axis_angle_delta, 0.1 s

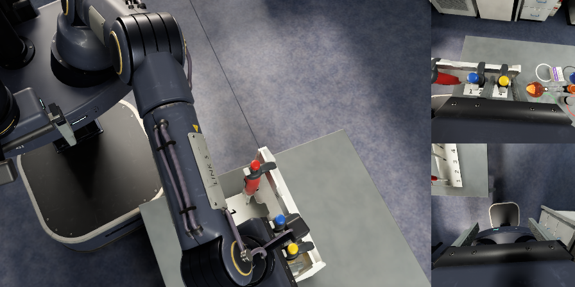R 377 -8 381, 0 0 -100, 0 -100 0, 110. L 670 276 243, 7 57 -82, 99 -13 0, 35. Camera 727 108 1003, -35 19 -92, 48 87 0

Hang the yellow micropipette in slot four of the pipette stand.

right position: 0.0 0.0 0.0; rotation: 0.32 -0.95 -0.02 0.1
left position: -0.3 -1.1 3.1; gripper: 3.8
